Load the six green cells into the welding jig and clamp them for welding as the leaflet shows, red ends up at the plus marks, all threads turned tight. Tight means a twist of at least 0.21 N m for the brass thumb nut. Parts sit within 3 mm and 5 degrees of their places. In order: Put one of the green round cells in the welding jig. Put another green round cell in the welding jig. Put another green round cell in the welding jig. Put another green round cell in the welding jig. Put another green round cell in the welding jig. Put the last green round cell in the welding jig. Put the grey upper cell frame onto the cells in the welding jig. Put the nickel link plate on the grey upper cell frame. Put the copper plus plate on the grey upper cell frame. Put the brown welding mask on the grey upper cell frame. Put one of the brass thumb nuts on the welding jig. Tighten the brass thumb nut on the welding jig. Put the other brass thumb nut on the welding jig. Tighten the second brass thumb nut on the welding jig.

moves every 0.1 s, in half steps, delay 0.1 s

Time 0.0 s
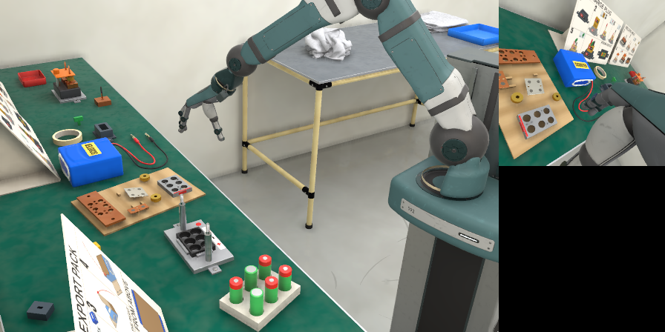C529 R471653571500600501411500545096t515488623i521606624m504606625e565555526

hold
B499500503
B497500513
B495500526
B493500538
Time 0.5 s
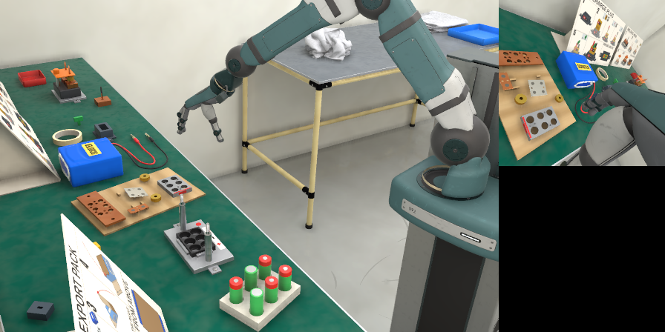C529 R470653568501600501410500543096t515488623i521606624m504606625e565556526

R499500498 B490500548
R499500498 B488499558
B487499566
R501498497 B486499572
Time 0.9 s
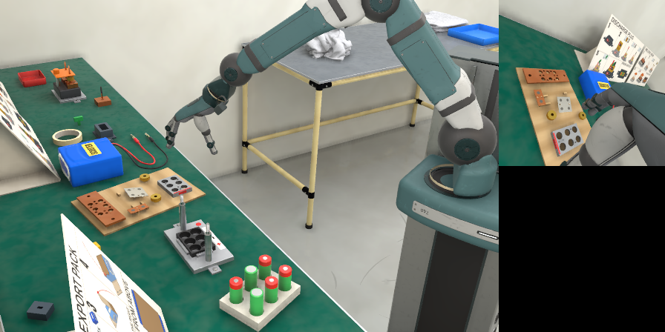C529 R466653547500600501404500528096t515488623i521606624m504606625e567556520

B485499575
B484499576
B484499575
B485499573
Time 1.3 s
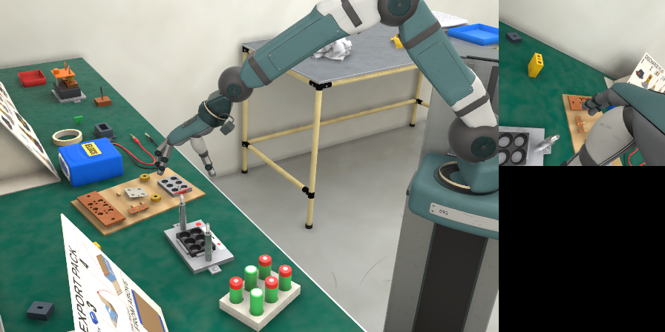C529 R467653516500600501400500506096t515488623i521606624m504606625e571555513

B486499568
B488499560
B490499551
R500502500 B492499540
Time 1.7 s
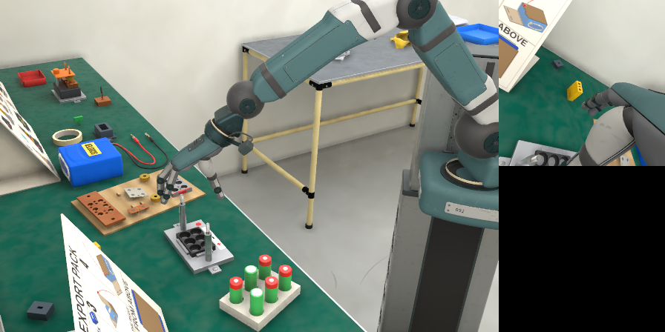C529 R473653489500600501401500486096t515488623i521606624m504606625e576555507

B494500529
R498500501 B496500516
R498500501
hold
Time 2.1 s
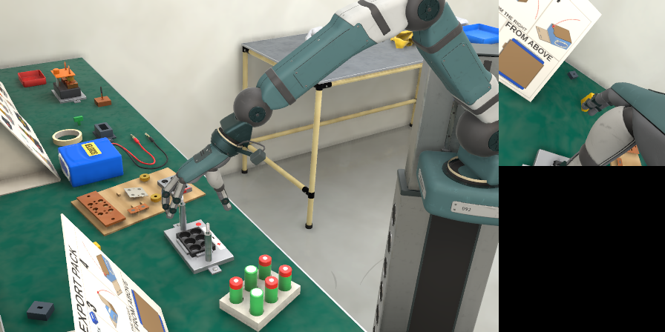C529 R476653480500600501402500479096t515488623i521606624m504606625e578556505

R500500500
hold
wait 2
Ri498500500m500487500
Ri496500500m500461491
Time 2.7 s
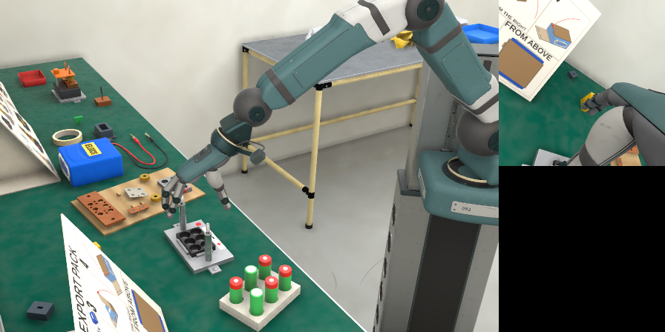C529 R476653480500600501402500479096t515488623i521606624m504606625e578556505

Ri495500500m501443468
Rm502453453
Ri498500500m502476459
hold
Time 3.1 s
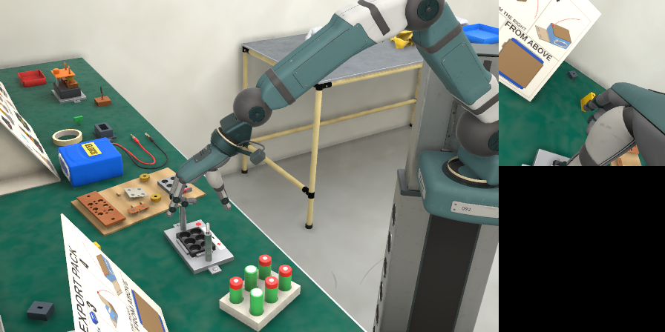C529 R476653480500600501402500479074t515488623i517605624m505550596e578556505

hold
hold
R512504496504494503500t500502501i500498501
R522508491508486507500t500508502i500492502m500500498
